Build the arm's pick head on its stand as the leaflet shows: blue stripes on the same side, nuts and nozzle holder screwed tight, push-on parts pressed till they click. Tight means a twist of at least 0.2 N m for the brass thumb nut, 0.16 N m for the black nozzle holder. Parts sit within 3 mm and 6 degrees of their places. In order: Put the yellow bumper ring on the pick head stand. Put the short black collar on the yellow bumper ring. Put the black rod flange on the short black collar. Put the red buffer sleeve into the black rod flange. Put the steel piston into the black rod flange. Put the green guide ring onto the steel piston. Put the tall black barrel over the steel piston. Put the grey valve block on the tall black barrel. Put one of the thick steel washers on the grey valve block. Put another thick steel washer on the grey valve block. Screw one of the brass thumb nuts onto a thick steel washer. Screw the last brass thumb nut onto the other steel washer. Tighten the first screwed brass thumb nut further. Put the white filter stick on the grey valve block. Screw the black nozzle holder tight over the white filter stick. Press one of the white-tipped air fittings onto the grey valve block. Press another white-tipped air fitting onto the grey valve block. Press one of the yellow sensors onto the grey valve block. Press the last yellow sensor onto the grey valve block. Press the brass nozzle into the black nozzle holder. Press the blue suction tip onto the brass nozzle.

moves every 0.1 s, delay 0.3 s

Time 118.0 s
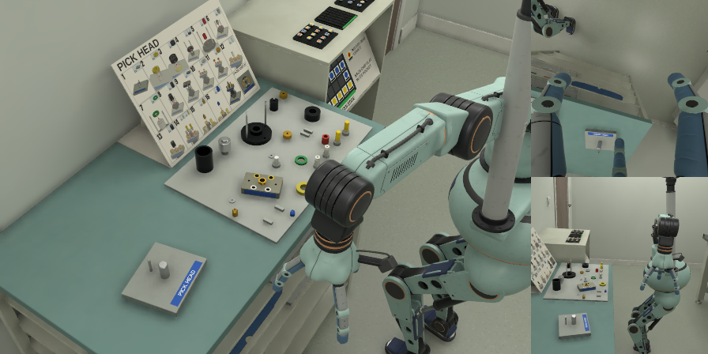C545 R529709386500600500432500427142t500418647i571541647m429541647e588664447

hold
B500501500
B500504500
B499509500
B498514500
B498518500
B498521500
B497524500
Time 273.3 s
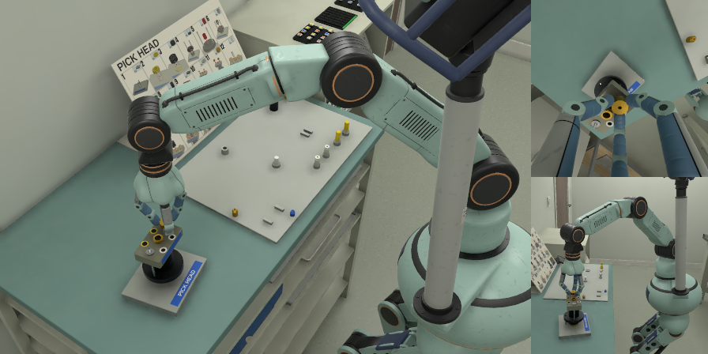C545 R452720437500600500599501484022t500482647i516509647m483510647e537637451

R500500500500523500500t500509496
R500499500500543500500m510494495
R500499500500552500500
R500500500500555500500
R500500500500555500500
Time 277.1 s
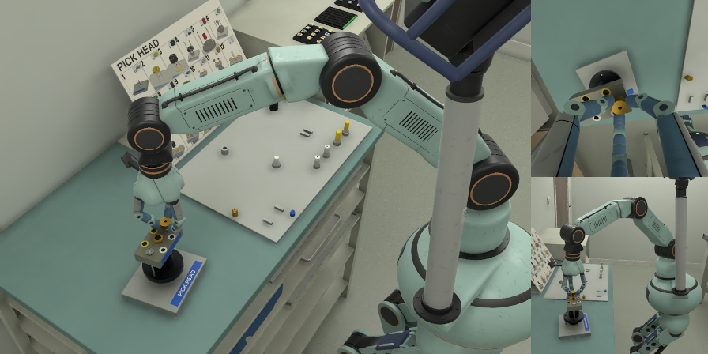C545 R452721437500600501594500535021t500483647i516509646m484509646e536637450

R500500500500453500500t500498500i501500500m499501500
R500500500500448500500t500498500
R500500500500447500500
R500500500500447500500
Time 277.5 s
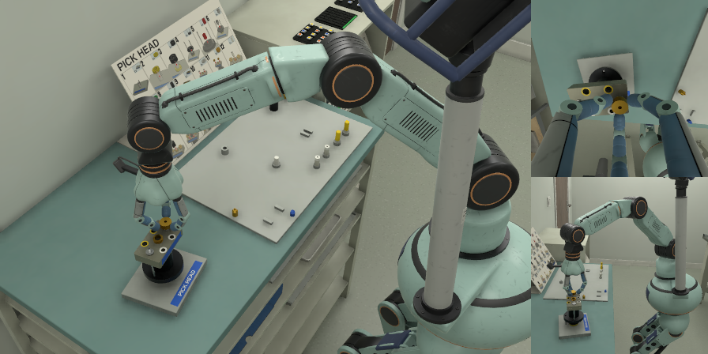C545 R452720437499600501578500562026t500480647i518511646m481511646e537637450

R501500500500448500500i501500500
R500500500500447500500
R500500500500447500500
R500500501500447500500
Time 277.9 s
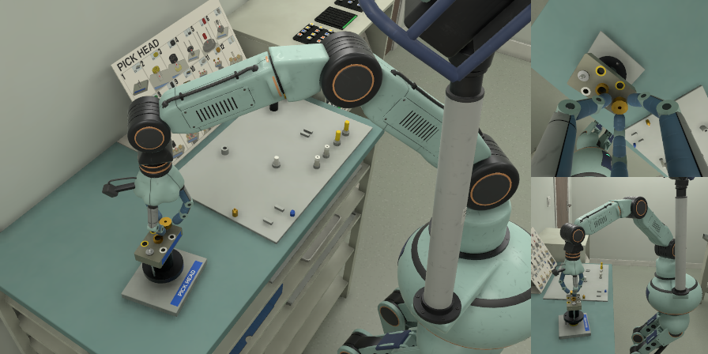C545 R452720437499600500501500600028t500478647i519511646m481511646e537637451

R500500501500446500500
R500500500500447500500
R500500499500448500500
R500500500500448500500
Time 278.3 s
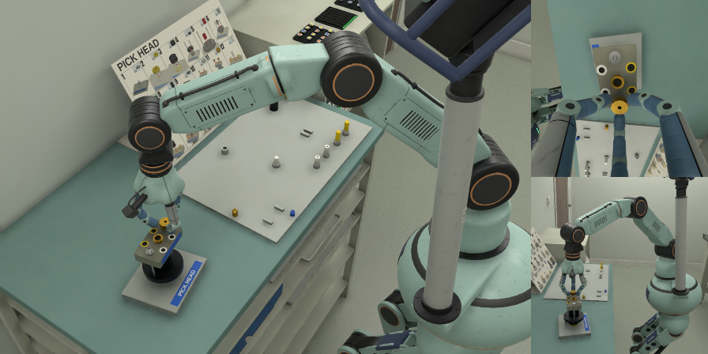C545 R452720437499600500428500570029t500478647i520511646m481511646e537637451

R500500500500447500500
R500500500501447500500
R500500500501447500500
R500500500500446500500
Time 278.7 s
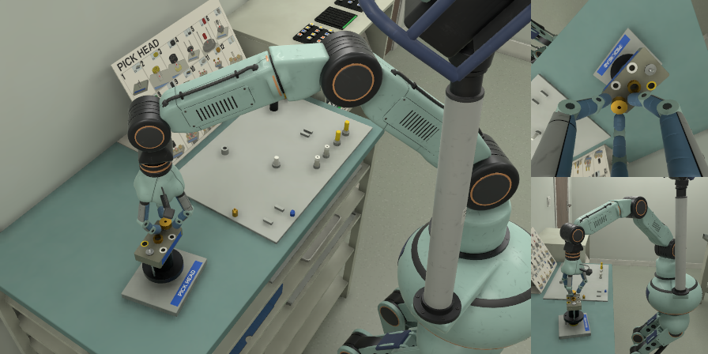C545 R452720437500600499400500497029t500478647i520511646m481511646e537637451

R500500500500447500500
R500500500500448500500
R500500500500447500500
R500500500500446500500
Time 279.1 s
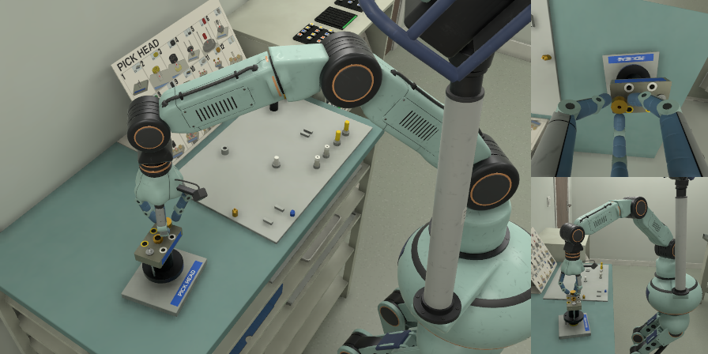C545 R452720437500600500433500426029t500478647i520511646m481511646e537637451

R500500500501447500500
R500500500501447500500
R500500500500448500500
R500501500500446500500
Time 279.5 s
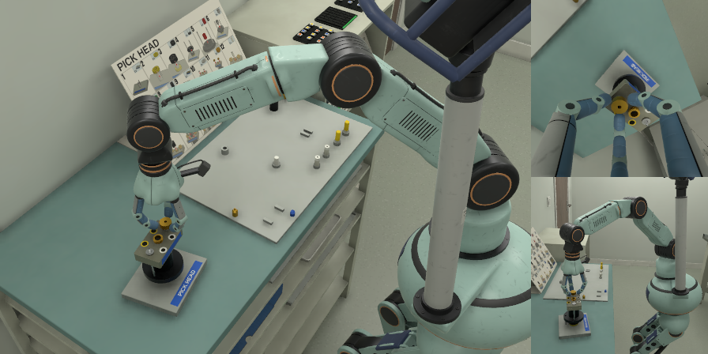C545 R452720437500600500496500400029t500478647i520511646m481511646e536637451

R500501500500447500500
R500501499500446500500
R500500500500450500500
R500500500500470500500
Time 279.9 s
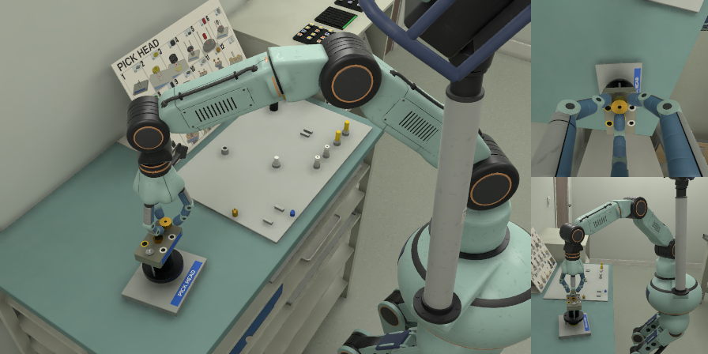C545 R452720437500600501575500434029t500478647i520511646m481511646e536637450

R500500500500490500500
hold
hold
Rt500505500i496498500m504498500
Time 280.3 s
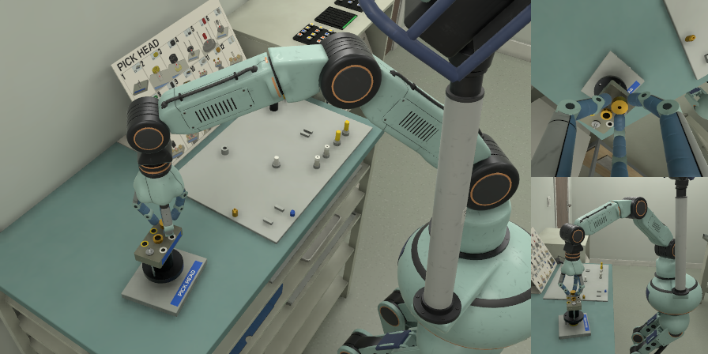C545 R452721437500600501599500486029t500478647i520511646m481511646e536637450

hold
Rt500505500i496498500m504498500
Rt500501500i500501500m504498500
Rt500503498i496498498m503498498
Rt500506497i492495496m507496496
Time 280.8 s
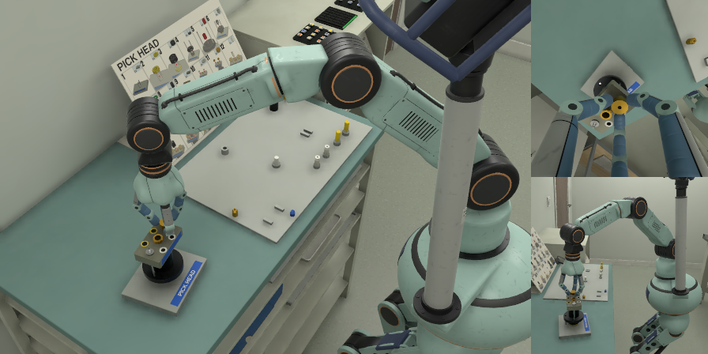C545 R452721437500600501599500486022t500482647i517510647m484510647e536637450

Rt500507497
hold
R500500500500512500500
R500500500500534500500
R500500500500549500500
R500500500500554500500
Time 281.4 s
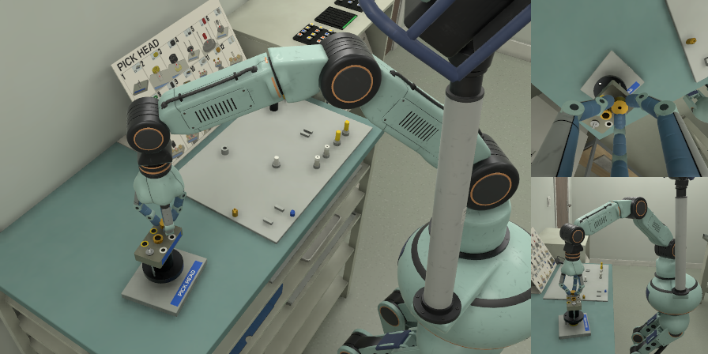C545 R452721437500600501598500479020t500483646i517509646m485509646e536637450

R500499500500555500500t500507497i491496496m507494496
R500500500500554500500t500508497i489495495m508494496
R500500500500555500500m508493496
R500500500500555500500
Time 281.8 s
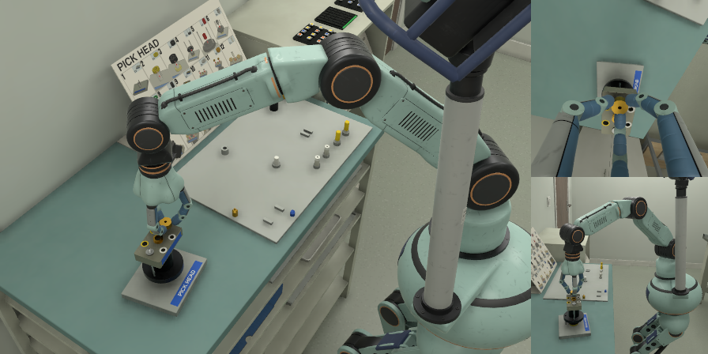C545 R452721437500600501555500417020t500483646i517509646m485509646e536637450

R500500500500556500500t500508496
R500500500500555500500
R500500500500554500500
R500500500500555500500
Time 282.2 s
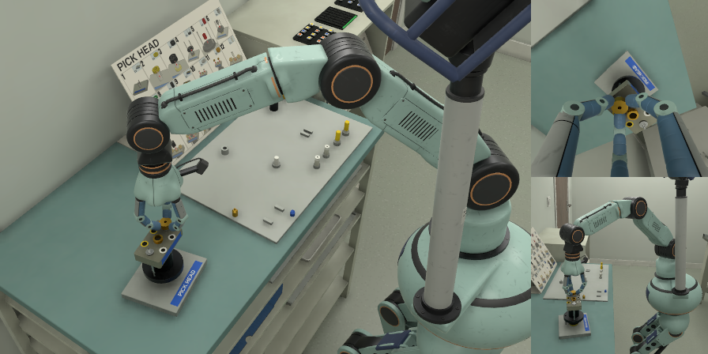C545 R452721437500600500475500403019t500483646i516509646m485509646e536637450

R500500500499555500500
R500500500499555500500
R500500500500555500500
R500500500500556500500
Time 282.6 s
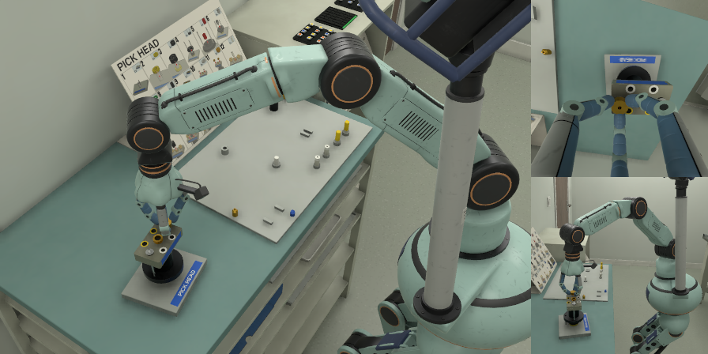C545 R452721437500600500412500452019t500483646i516509646m485509646e536637451

R500499500500555500500
R500500500500556500500
R500500500500555500500
R500499500500555500500
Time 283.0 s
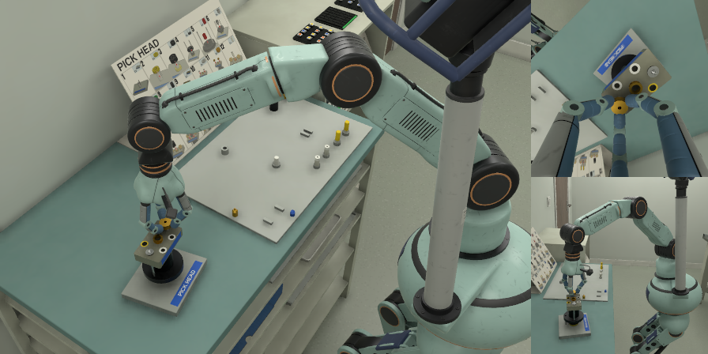C545 R452721437500600500405500533019t500483646i516509646m485509646e536637451

R500500500500555500500
R500500500500556500500
R500499500500556500500
R500500500500556500500
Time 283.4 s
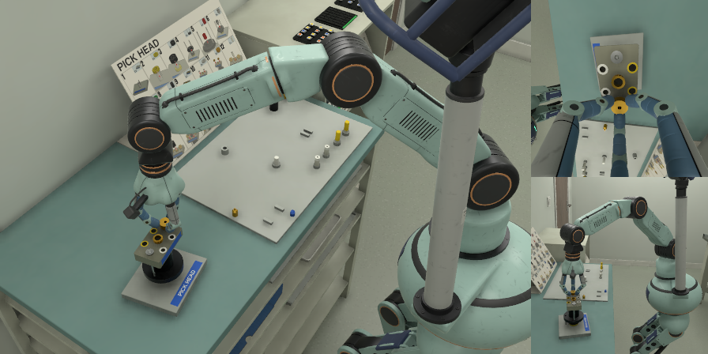C545 R452721437500600500460500591019t500483646i516509646m485509646e536637451

R500500500500555500500
R500499500500555500500
R500500500500554500500
R500500500500555500500
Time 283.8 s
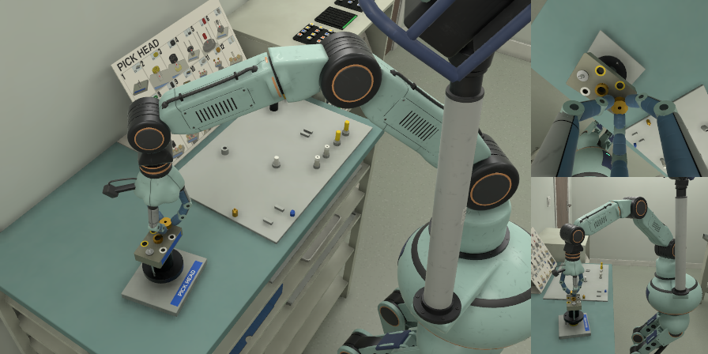C545 R452721437500600500541500591019t500483646i516509646m485509646e536637451

R500499500500543500500
R500500500500520500500
Rt500506497i492495496m507494496
Rt500505498i493496497m506495497
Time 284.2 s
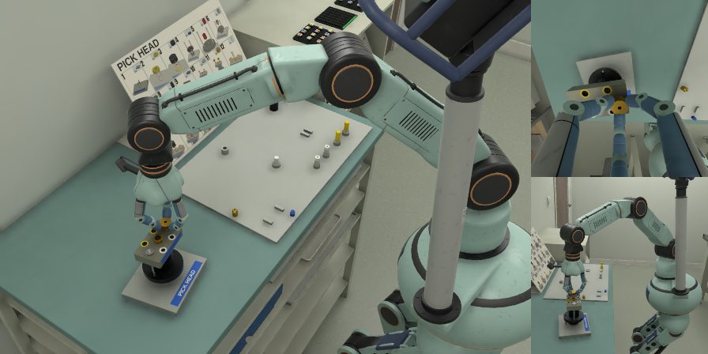C545 R452721437500600500592500538019t500483646i516509646m485509646e536637451

hold
Rt500503499i497498499m503498499
R500500500500499500500t500501500i499500500m501500500
R500499500500493500500t500498500i502501500m498501500
R500499500500484500500t500497500i502502500m497501500
R500500500500472500500
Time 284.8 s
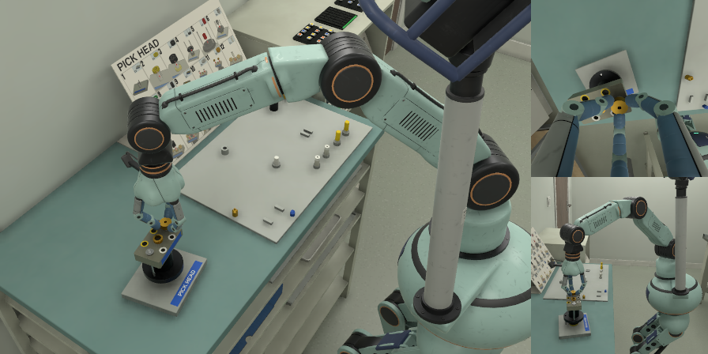C545 R452721437500600500594500534020t500482646i516509646m485509646e536637451

R500500500500459500500i501500500m499501500
R500500500500451501500t500499500i501500500m499501500
R500500500500448501500t500499500m499501500
R500499500500448500500t500499500
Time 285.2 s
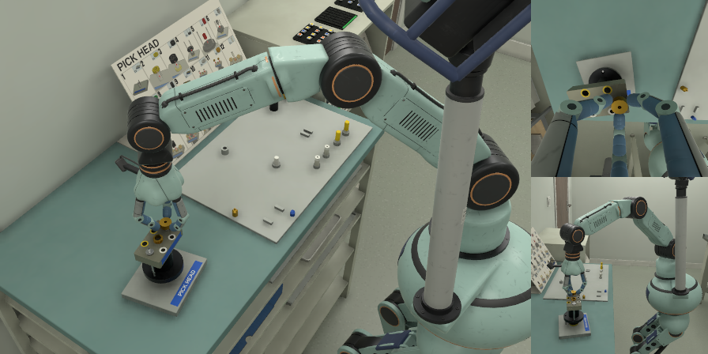C545 R452721437500600500578500563026t500479647i518511646m482510646e536637451

R500500500500446500500
R500500500500446500500i500501500
R500500500500447500500
R500500500500447500500
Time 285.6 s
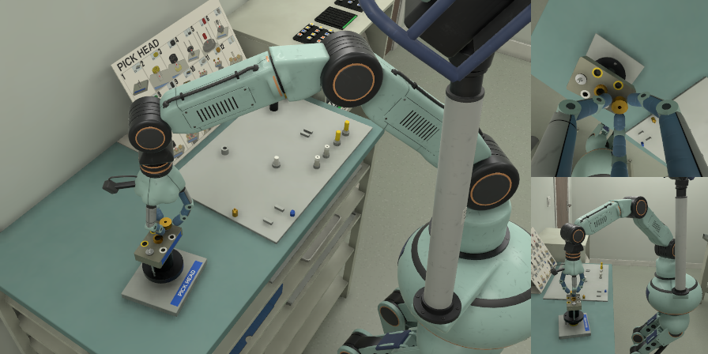C545 R452720437499600500521500598028t500478647i519511646m481511647e537637451

R500500501500448500500
R500500501500447500500
R500500500500447500500
R500500499500447500500
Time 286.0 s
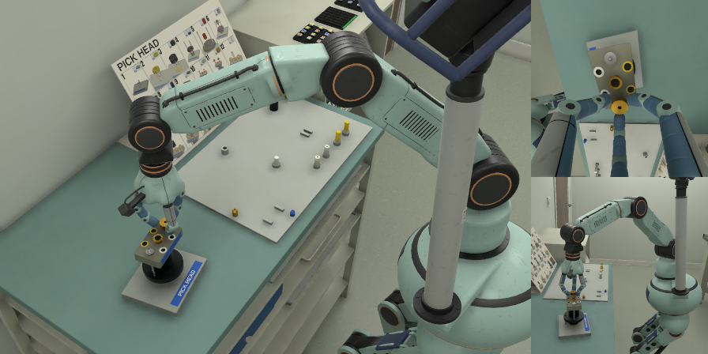C545 R452721437499600500436500577028t500478647i519511647m481511647e537637451

R500500500500447500500
R500500500501447500500
R500500500501446500500
R500500500500447500500
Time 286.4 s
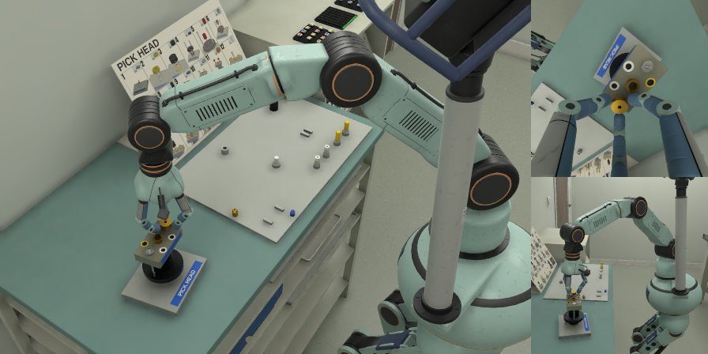C545 R452720437500600499400500509028t500478647i519511647m481511647e536637451

R500500500500446500500
R500500500500447500500
R500500500500448500500
R500500500500447500500
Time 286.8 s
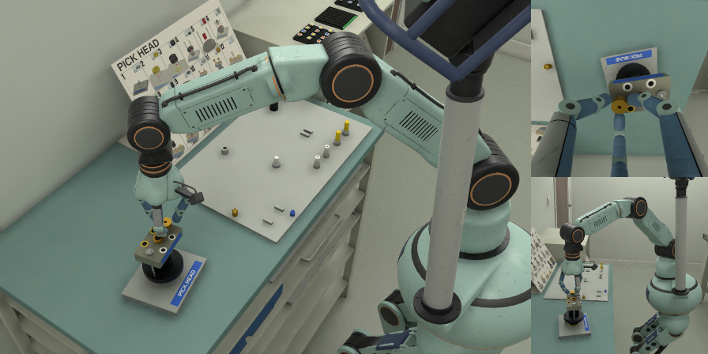C545 R452720437500600500425500434028t500478647i519511647m481511647e536637451

R500500500500447500500
R500500500500447500500
R500501500500448500500
R500501500500447500500
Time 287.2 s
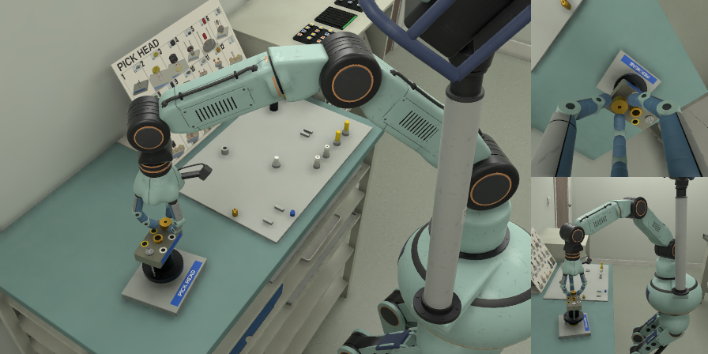C545 R452720437500600500484500401028t500478647i519511647m481511647e536637451

R500500500500447500500
R500500500500446500500
R500501500500448501500
R500501500500460501500
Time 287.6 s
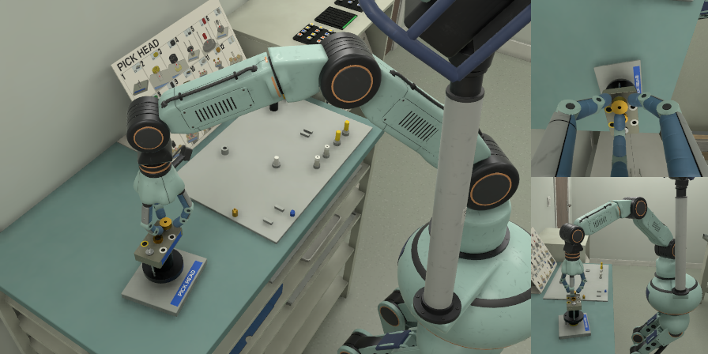C545 R452721437500600500568500426028t500478647i519511647m481511647e536637451

R500500500500480500500
hold
hold
Rt500505500i496497500m504498500
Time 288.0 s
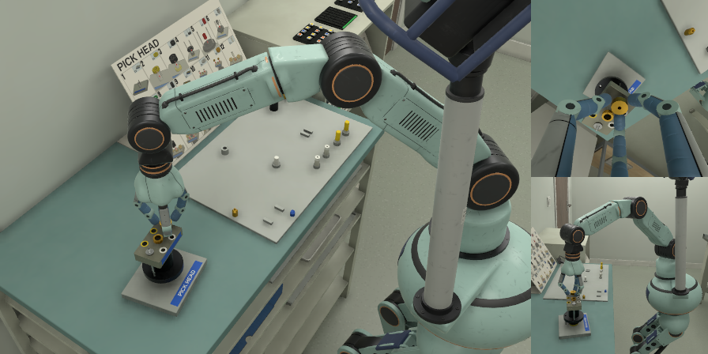C545 R452721437500600500599500483028t500478647i519511647m481511647e536637451

hold
Rt500505500i496497500m504498500
Rt500502499i499499499m502499499
Rt500505498i495497497m505497497
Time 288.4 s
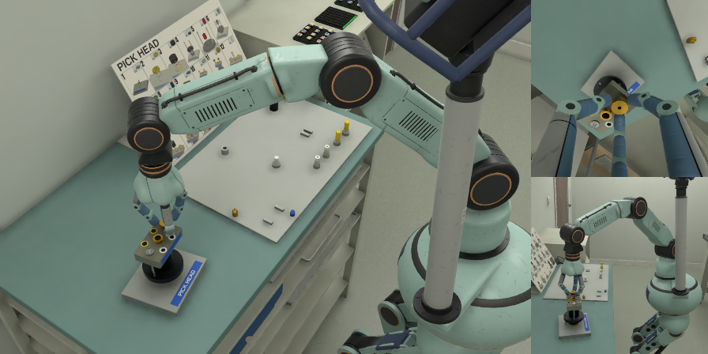C545 R452721437500600500599500485026t500479647i518511647m482511647e536637451

Rt500508496i491495495m509494495
R500500500500504500500t500509496i490494495m510494495
R500499500500523500500
R500499500500543500500
R500499500500553500500
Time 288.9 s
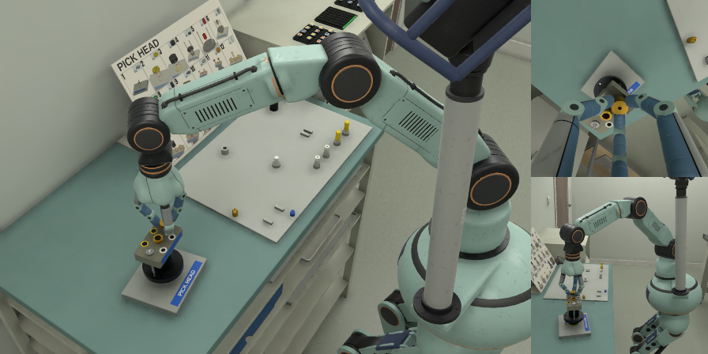C545 R452721437500600500598500483019t500483646i515509646m485509646e536637451

R500499500500555500500i490496495m509493495
R500499500500555500500
R500499500500554500500
R500500500500555500500
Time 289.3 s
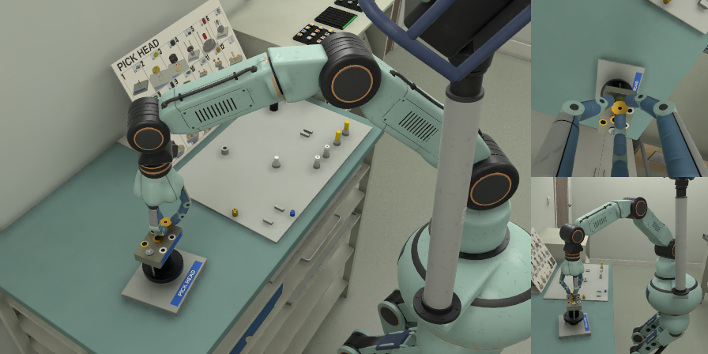C545 R452721437500600500570500428019t500483646i516508646m485510646e536637451

R500500500500555500500
R500499500500554500500
R500499500499556500500
R500500500499555500500
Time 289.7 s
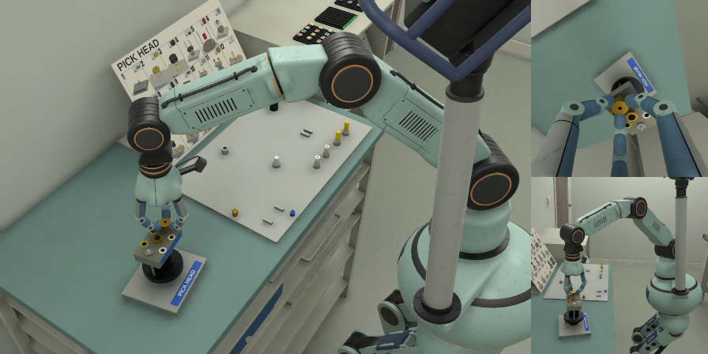C545 R452721437500600500485500401019t500483646i516508646m485509646e536637451

R500500500500556500500
R500499500500555500500
R500499500500555500500
R500500500499555500500i489497495m508492495
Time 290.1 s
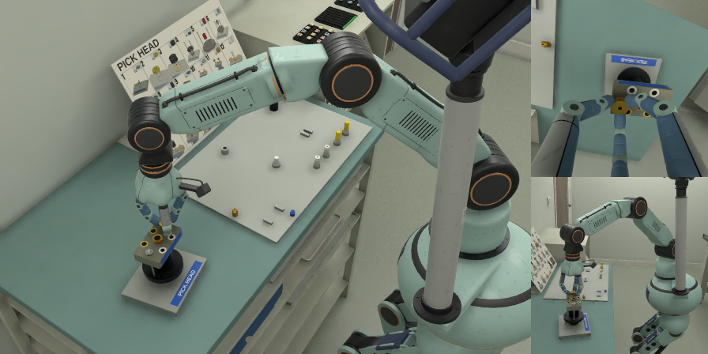C545 R452721437500600500417500445019t500483646i516508646m485509646e536637451

R500499500499555500500
R500499500500556500500
R500500500500554500500
R500499500500554500500
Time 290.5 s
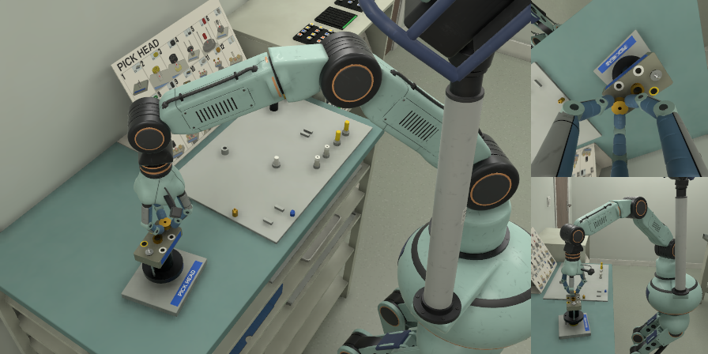C545 R452721437500600500401500514019t500483646i515509646m485509646e536637451

R500499501500555500500
R500499500500555500500
R500499500500555500500
R500499500500555500500
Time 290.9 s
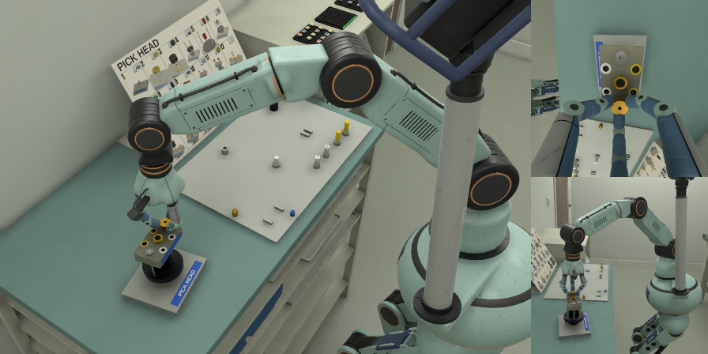C545 R452721437500600500443500582019t500483646i515509646m484508646e536637451

R500499501500555500500i491495496m509494495
R500499501500555501500
R500499500500555500500
R501499500500556500500
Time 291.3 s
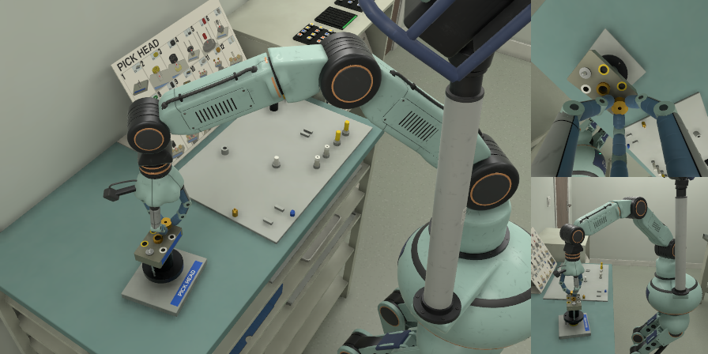C545 R452721437500600500522500598019t500483646i515509646m484508646e536637450

R500500500500550500500
R500499500500532500500
R500499500500512500500
hold
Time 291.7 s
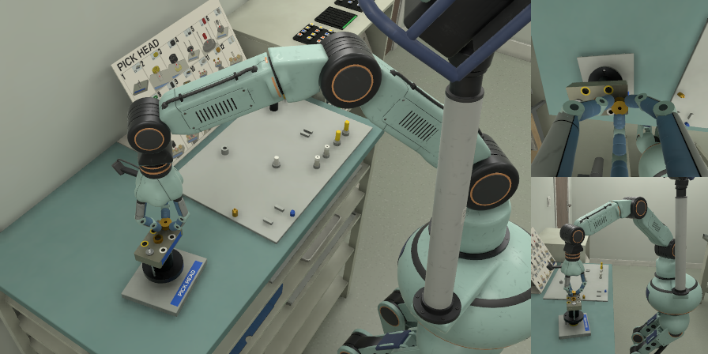C545 R452721437499600500590500543019t500483646i515509646m485509646e536637451

hold
hold
hold
R501499500
hold
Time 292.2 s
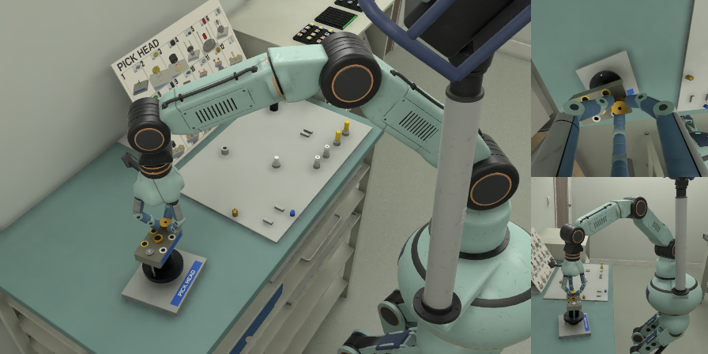C545 R452721437499600500594500534019t500483646i515509646m485509646e536637451

hold
Rt500506497i493497497m507495497
Rt500502499i497499499m502498499
Rt500499500i501501500m499501500
Rt500497500i503502500m497502500
R500499500t500497500
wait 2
Rt500499500i501501500
hold
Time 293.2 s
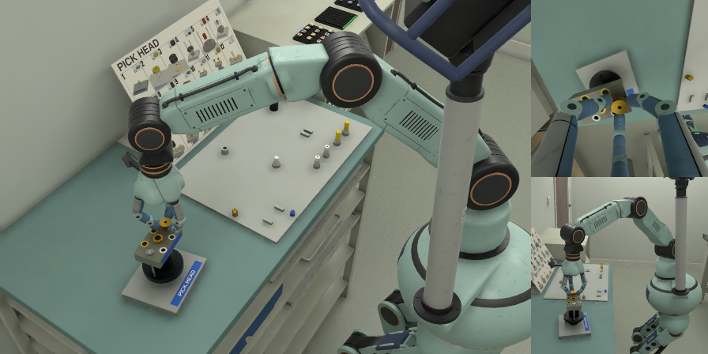C545 R452721437499600500594500534025t500479647i518510646m482510646e537637451

Rm499500500
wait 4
R500501500
hold
hold
hold
R500492500t500498500i502501500m499501500
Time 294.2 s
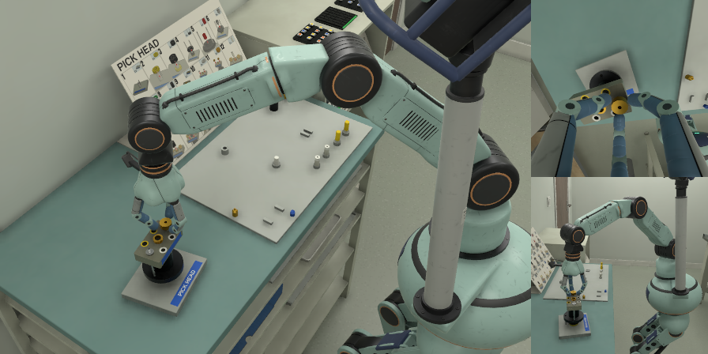C545 R452721437500600500594500534029t500478647i519511646m480511646e537637451

R501485502
R504482508500498500500
R507484517500495500500
R510492525500490500500
R513502531500485500500
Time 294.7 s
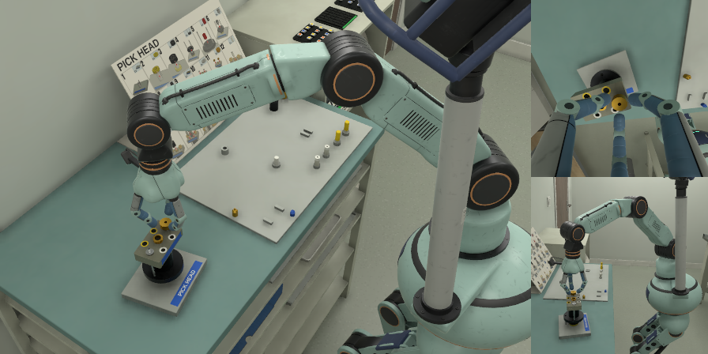C545 R452718437499600500594500534031t500476647i520512646m480511646e537636451

R516507537501482500500
R517508540501481500500
R518509542500481500500
R517509543500481500500
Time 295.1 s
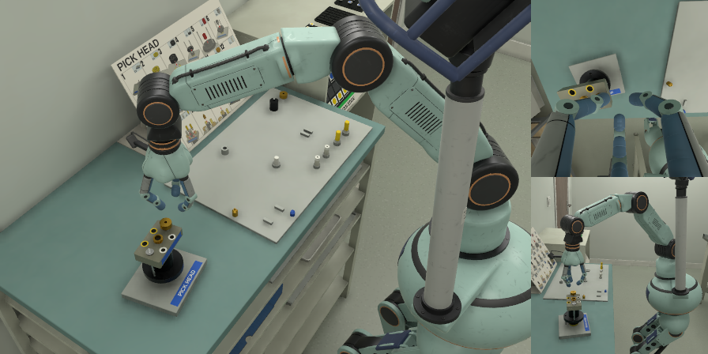C545 R457715448499600500588501547032t500476647i521512646m480512646e542631456

R517509542500482500500
R518509543501481499500
R518509542501481499500
R518509542500481500500
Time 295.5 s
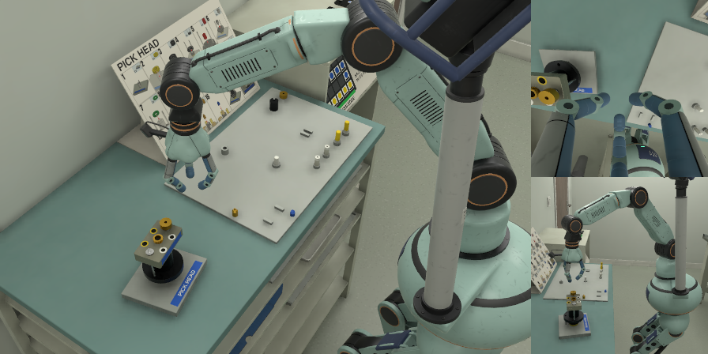C545 R465719468499600500569501573032t500476647i521512646m480512646e549626465

R518508542500482500500
R518508542501482500500
R517509542501481500500
R518509543500481500500
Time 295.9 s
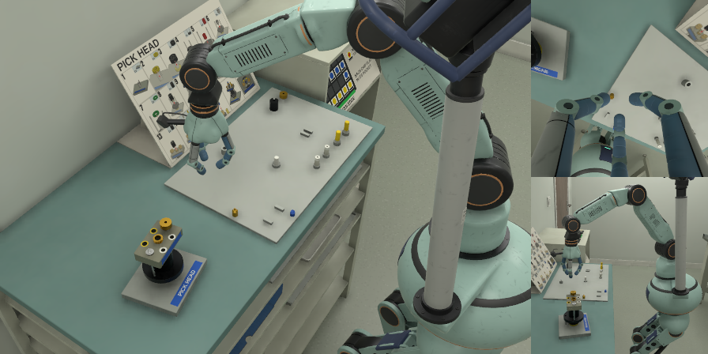C545 R473723487499600500546501589032t500476647i521512646m480512646e552625473

R518509543500482500500
R517509542501482500500
R517509541501481500500
R517509542501481500500
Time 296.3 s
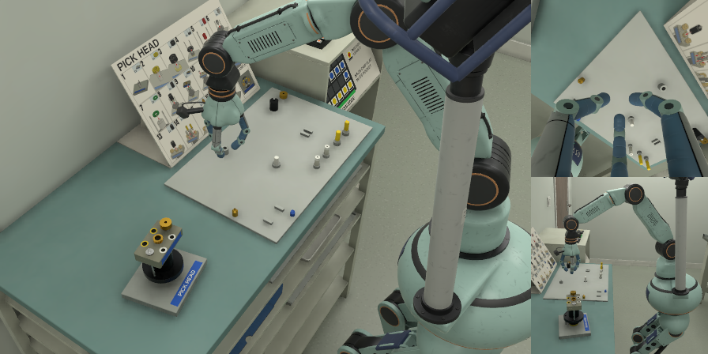C545 R480726506499600500519501598032t500476647i521512646m480512646e555625480

R518509542501482500500
R518508542500482499500
R517508542500481499500
R517509542501481500500
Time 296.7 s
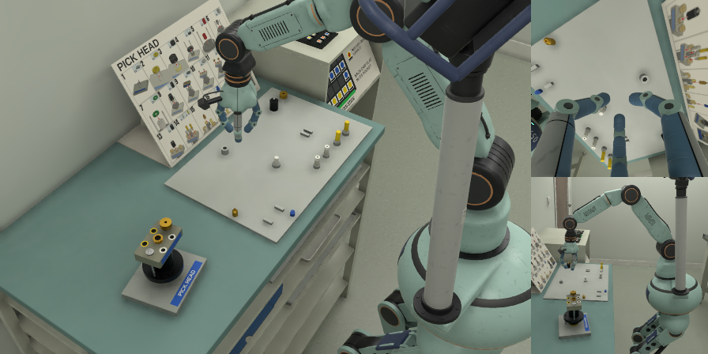C545 R488731524499600500491500600032t500476647i521512646m480512646e556627487

R518509543501481500500
R518509543501481500500
R517509542501482500500
R517509542501482500500
